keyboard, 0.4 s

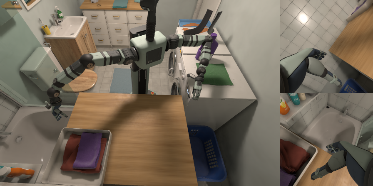R -546 846 394, 46 76 -45, -84 54 4, 81, tips 12 -11 103, 18 89 104, 3 90 105, -11 90 102. L 428 861 594, -12 90 -42, 26 43 86, 81, tips 12 10 103, 18 -89 104, 3 -89 106, -10 -90 102. Base. Camera 1821, 0 81 58, 100 0 0

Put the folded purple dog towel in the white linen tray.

R> a8 w7 k1 e11 l6
